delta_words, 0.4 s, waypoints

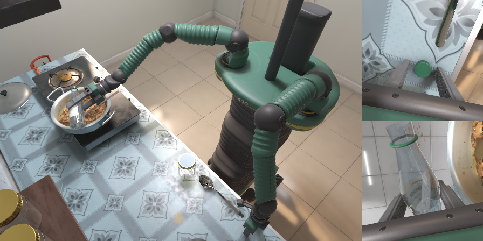R -500 856 779, -76 21 -61, 4 96 27, 60. L 292 1131 339, 1 100 0, 71 0 71, 55. Base. Camera 1905, 0 77 64, 100 1 0

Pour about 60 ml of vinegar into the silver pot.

R down 4 tipnear 7 cw 2 tipright 5 close 5 L up 43 tipaway 0 B500500499
